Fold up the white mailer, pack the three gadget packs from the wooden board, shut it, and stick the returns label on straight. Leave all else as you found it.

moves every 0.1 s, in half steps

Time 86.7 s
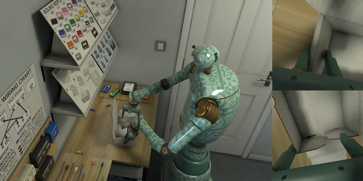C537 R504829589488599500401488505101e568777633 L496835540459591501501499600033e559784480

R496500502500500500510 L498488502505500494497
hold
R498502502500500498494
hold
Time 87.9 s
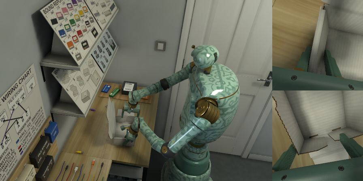C537 R503829589488599501401488505100e568777633 L494839540455589501502500600031e560784480

L500502484500500500483
R502502500500500500500 L500500484
R502502500 L501502488500500500491
R502500500500500502500 L501502492498500500492
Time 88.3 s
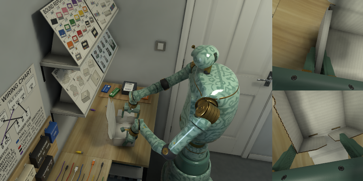C537 R503829589487599501401487505100e568777633 L493839538455589502502499600012e561784478

R500500500500500504500 L500502498498500500495
R500500500 L500502500498500500495
R500498500500500502500 L500502500498500500504
hold
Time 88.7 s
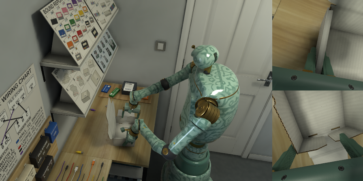C537 R503829589485599500401485505100e569778634 L494839537455589502502499600013e561784478

hold
L500500500500500500497
L500500500500500500493
hold
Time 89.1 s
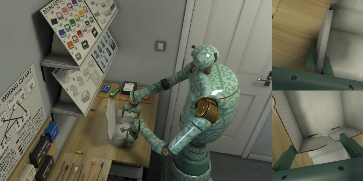C537 R503829589485599500401485505100e569778634 L493839537455589502502499600009e561784478

hold
L500506498
L500514498
L500520498
L500528498
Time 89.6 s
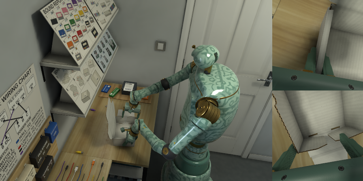C537 R504828589485599500401485505100e569778634 L493840537455589502502499600009e561784478

L502530498
L502530498
hold
hold
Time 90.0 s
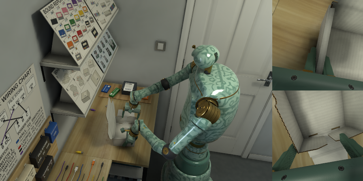C537 R504828589485599500401485505100e569778634 L493841537455589502502499600009e561784478

hold
hold
L500528498
hold
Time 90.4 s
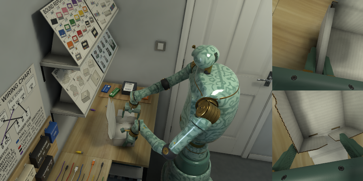C537 R504828589485599500401485505100e569778634 L493841537455589502502499600009e561784478

L500530498
hold
hold
L500530498
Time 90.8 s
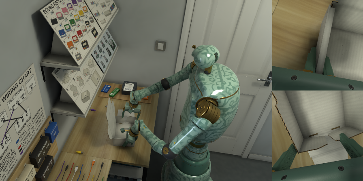C537 R504828589485599500401485505100e569778634 L493841537455589501502499600009e561784478

hold
hold
hold
L500526498
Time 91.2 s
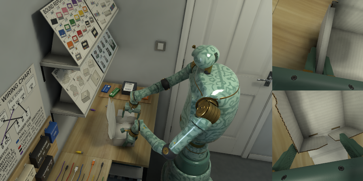C537 R504828589485599500401485505100e569778634 L493841537455589501502499600009e561784479

R498500500500500502500 L500520498500500500506
L500510498e498498496
R500500500502500502500 L500498498e497496494
R500498500502500502500 L498490498
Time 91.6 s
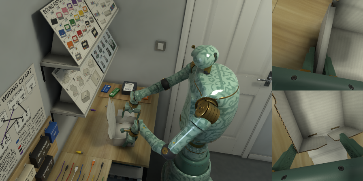C537 R503828589483599501402483505100e569778634 L494841537456590501502499600015e560784478

R500498498500500504500 L498488500
L500490500
R502500500500500502500
L500498500
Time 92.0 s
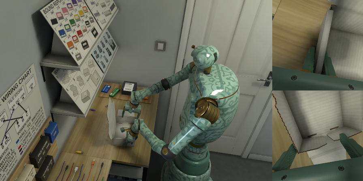C537 R503828589482598500402482505100e570778635 L494839537455589501502499600015e560784477

hold
hold
L500500500500500500485
hold
